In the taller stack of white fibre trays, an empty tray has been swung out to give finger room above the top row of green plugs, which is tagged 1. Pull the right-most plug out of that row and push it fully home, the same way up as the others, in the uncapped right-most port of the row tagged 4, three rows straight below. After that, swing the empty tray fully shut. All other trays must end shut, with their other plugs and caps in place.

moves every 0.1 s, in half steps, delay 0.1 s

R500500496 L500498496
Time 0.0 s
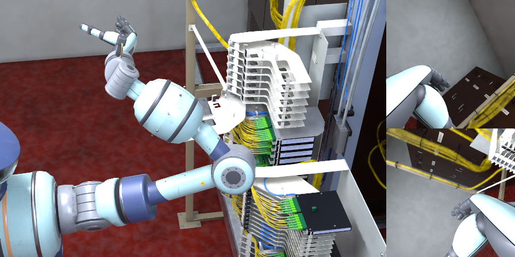C541 R442706584431485571566529570096t515488623i521606624m504606625r487607622e520753503 L338756608594495535535519408096t515512623i521394624m504394625r487393622e270831531

Rm500498500
Ri498500500m500481499r500489501 L500498496
Ri496500500m500456485r500458494
Ri495500500m502444462r502436467
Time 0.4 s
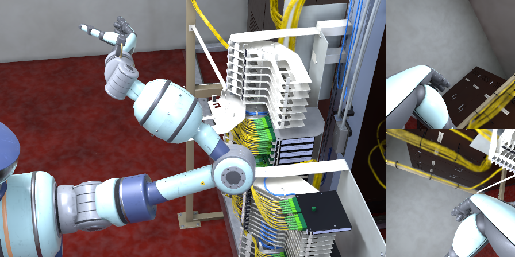C541 R442706584431485571566529570092t515488623i519606624m504585623r487592623e520753503 L338756608594495535535519408096t515512623i521394624m504394625r487393622e270831531

Rm502457456r503448447
Ri498500500m502481468r502476456
Rr501496478
Rm500499494r500499493
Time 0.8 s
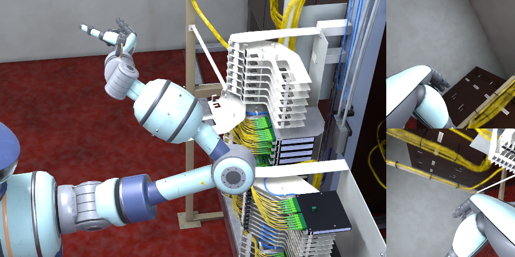C541 R442706584431485571566529570071t515488623i516605624m506544579r490540571e520753503 L338756608594495535535519408096t515512623i521394624m504394625r487393622e270831531

Ri499500500m500500495r500500495
R498502498500494506500t500503501i499496501
R490510503497484516500t500507501i500493501
R481518509492474528500t500510501i500490501
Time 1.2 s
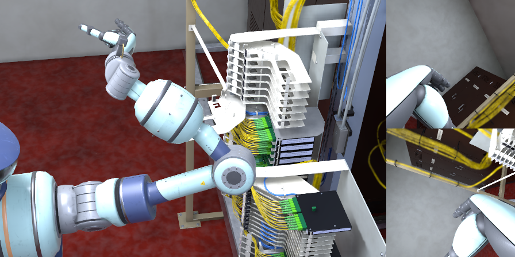C541 R441707584428482567560533573067t515491624i515601625m506544574r490540567e521755505 L338756608594495535535519408096t515512623i521394624m504394625r487393622e270831531

R477522510487464539500t500511500i500490500
R475522508483458549500t500510500i500490500
R478522504480454557500t500510500i500490500
R486516499480454563500t500511500i500489500
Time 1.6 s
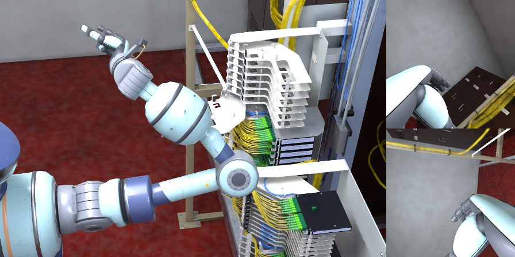C541 R435711586421461547519557580047t515504624i515588625m506544574r490540566e523769514 L338756608594495535535519408096t515512623i521394624m504394625r487393622e270831531

R496512496479456565500t500512500i500489500
R506508494477456565500t500512500i500489500
R517506493477458565500t500511500i500489500
R528504494477462567500t500509500i500489500
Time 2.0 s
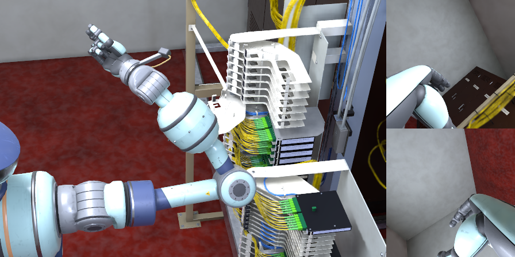C541 R437712586436430532462565566026t515518624i515575625m506544574r490540566e522791525 L338756608594495535535519408096t515512623i521394624m504394625r487393622e270831531

R538504495479464569500t500508500i500489500e474596526
R548508495479466569500t500509500i500489500e466600522
R560510498479468569500t500510500i500495500
R570514501479470571500t500506500i500498500
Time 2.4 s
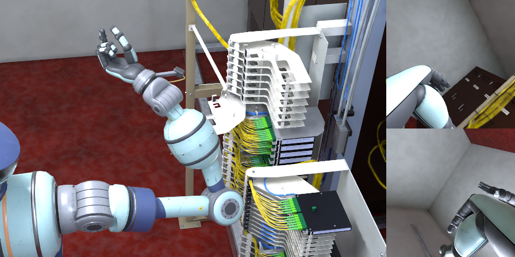C541 R449713586471410533419541541010t515528624i515562625m506543574r490540566e514814529 L338756608594495535535519408096t515512623i521394624m504394625r487393622e270831531

R580522506479472573500t501515495i503483494m500500499r500500498
R590532508481474575500t500499500i500498500m501500500r500500499
R597542513481476575500t499500500i500501500m500500501
R597550513481480571500t501517494i502487494m500500499r500500499
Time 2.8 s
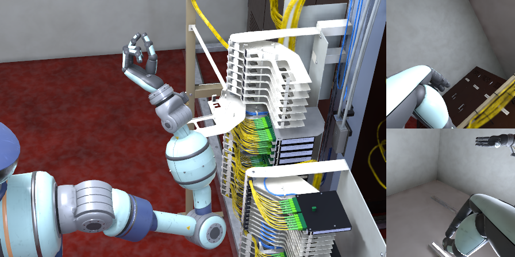C541 R470720590514412546402493518002t515534623i516557624m507544574r490540565e503835525 L338756608594495535535519408096t515512623i521394624m504394625r487393622e270831531

R597558513483484569500t500498501i499503501m499500500r500500501
R593564511487486567500t500503500i500498500
R592572508487488565500t500493503i499509503m500500501e507506424
R588578506488492561500e500506438
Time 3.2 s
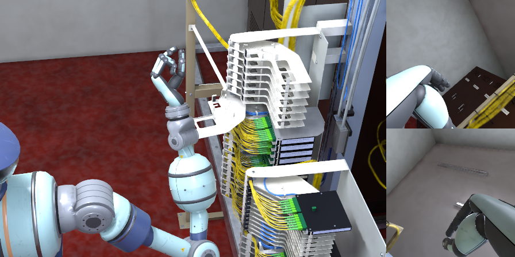C541 R492736593548435559416447510000t515537623i516555624m506544574r490540566e501841507 L338756608594495535535519408096t515512623i521394624m504394625r487393622e270831531

R584584506490496561500t500496501e485516457
R578588503492496560500e476522470
R572590499492498556500e472524476
R569594493492500554500e467526480
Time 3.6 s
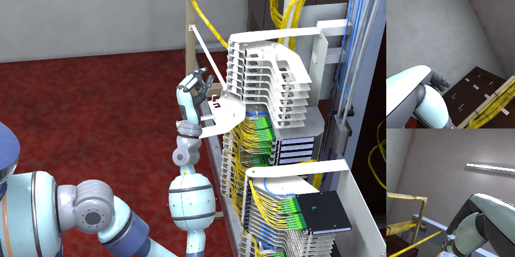C541 R511757595569466564447416513004t515533624i516560625m506544575r490540566e495847495 L338756608594495535535519408096t515512623i521394624m504394625r487393622e270831531

R563598488492502554500e465526482
R557602484494502554500e465524482
R554604478494504552500
R548606473495506550500
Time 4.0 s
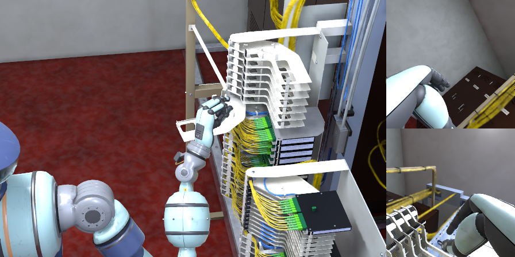C541 R524781592577499564484403518004t515533624i516561625m506544575r490540566e486852486 L338756608594495535535519408096t515512623i521394624m504394625r487393622e270831531

R542606469495508550500
R534598466495508544500e467516486
R526582466495508536500e475512488
R518560471498508528500e480510499
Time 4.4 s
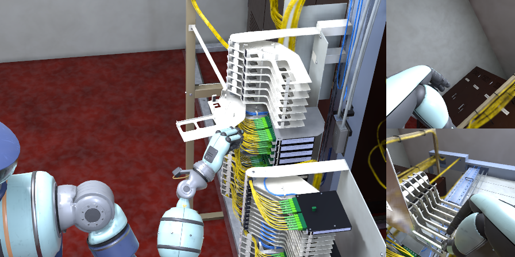C541 R532804585576527559517404521004t515533624i516561625m506544575r490540566e476856479 L338756608594495535535519408096t515512623i521394624m504394625r487393622e270831531

R512542479499506520500
R507526488499504512500
hold
R502500496500500500500
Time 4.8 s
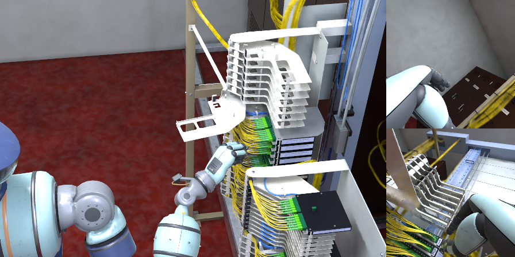C541 R534811583575535557528406521004t515533624i516561625m506544575r490540566e473857477 L338756608594495535535519408096t515512623i521394624m504394625r487393622e270831531

hold
hold
L500500496
R500498498e515506521 L500504496e506506506
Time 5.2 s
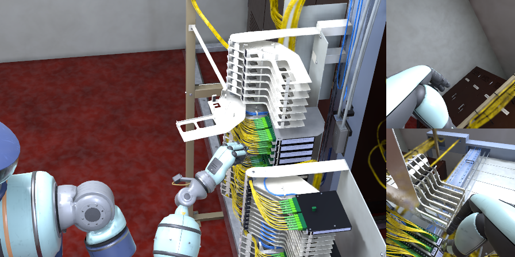C541 R534810583575534557527406521004t515533624i516561625m506544575r490540566e473857477 L338756608594495535535519408096t515512623i521394624m504394625r487393622e270831531

Re522510524 L500510496e506514506
R500498496e526516524 L500518498e506520506
R502496496e530518526 L500522498e504524506
Re534522528 L500526496e504528506
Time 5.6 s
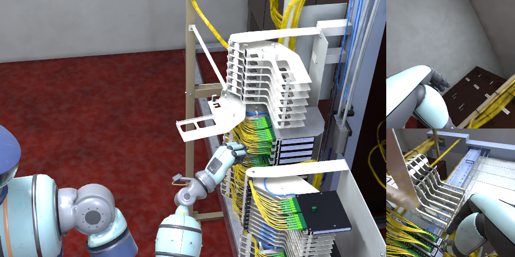C541 R534810583575534557527406521004t515533624i516561625m506544575r490540566e477859477 L338761608594495535535519408096t515512623i521394624m504394625r487393622e270835531

Re536524529 L500530496e505534508
Re540524531 L502534496e505538508
Re542524533 L502536496e504538506
Re542524533 L500536496e504540506
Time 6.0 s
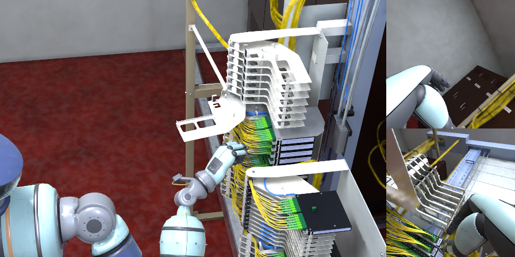C541 R534810583575534557527406521004t515533624i516561625m506544575r490540566e484864479 L338769608594495535535519408096t515512623i521394624m504394625r487393622e270843531

Re542522535 L500538498e506540506
Re540522535 L500538498e506542506
Re538520537 L500536496e504538506
Re536518535 L500534496e504536506
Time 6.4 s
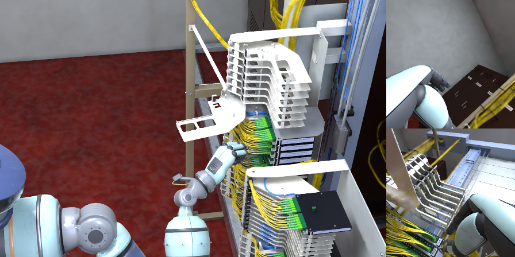C541 R534810583575534557527406521004t515533624i516561625m506544575r490540566e492868482 L338778608594495535535519408096t515512623i521394624m504394625r487393622e270852531

Re532516534 L500532496e504534506
Re528512532 L500526496e504528506
R502500496e524510530 L500522496e504524504
Re520506525 L502516496e504520504
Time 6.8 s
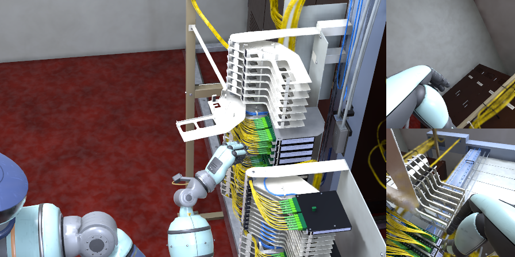C541 R534810583575534557527406521004t515533624i516561625m506544575r490540566e496872485 L338784608594495535535519408096t515512623i521394624m504394625r487393622e270858531

L502512498e506514504
Le506508504
L500502496
hold
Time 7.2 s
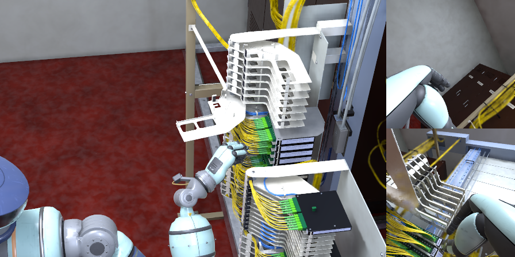C541 R534810583575534557527406521004t515533624i516561625m506544575r490540566e498872486 L338786608594495535535519408096t515512623i521394624m504394625r487393622e270860531

hold
hold
R510504503502500496500
R517506511507500492500
R525506518511498489500
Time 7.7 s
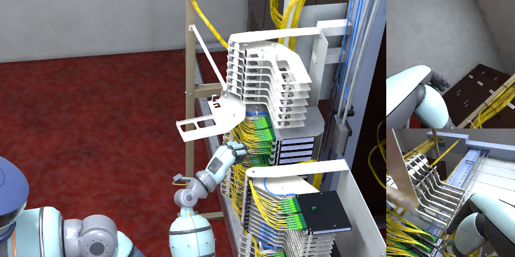C541 R535810584575532557525405520004t515533624i516561625m506544575r490540566e496874487 L338786608594495535535519408096t515512623i521394624m504394625r487393622e270860531

R532508524513498485500
R534510526513498483500
R532510526513498485500e477528548
R529506522513498487500e478526551
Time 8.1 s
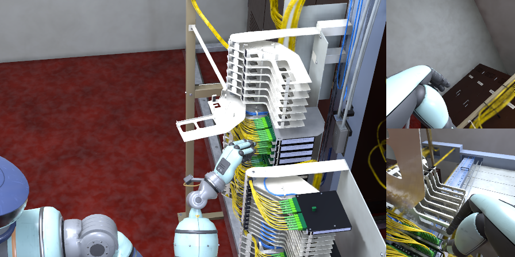C541 R542812590578518561514402511004t515533624i516561625m506544575r490540566e491879492 L338786608594495535535519408096t515512623i521394624m504394625r487393622e270860531

R521506516511498489500
R515504511507498492500
R510502507504500496500
R506500500502500498500
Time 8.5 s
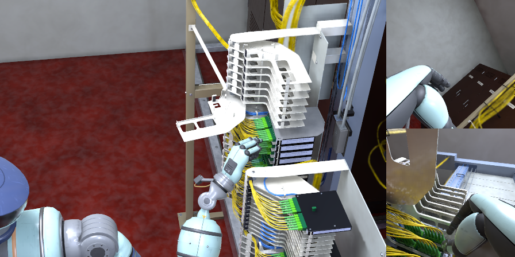C541 R546813594578508562507400505004t515533624i516561625m506544575r490540566e487883498 L338786608594495535535519408096t515512623i521394624m504394625r487393622e270860531

hold
hold
hold
hold
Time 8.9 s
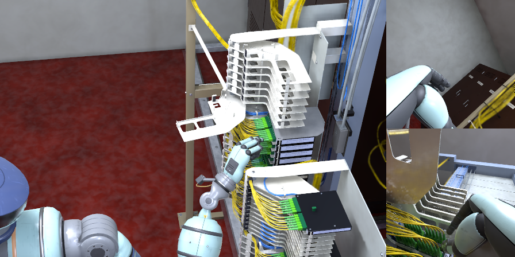C541 R547813594578507562506400504004t515533624i516561625m506544575r490540566e487883498 L338786608594495535535519408096t515512623i521394624m504394625r487393622e270860531

hold
R500498494
hold
hold
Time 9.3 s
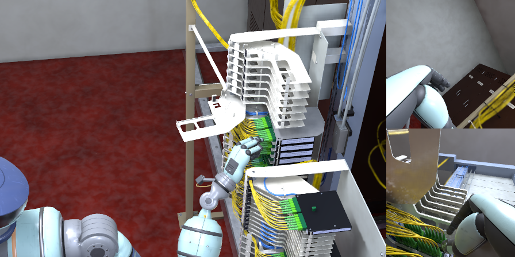C541 R547813594578507562506400504004t515533624i516561625m506544575r490540566e487883498 L338786608594495535535519408096t515512623i521394624m504394625r487393622e270860531

R502500496
hold
hold
R506498502
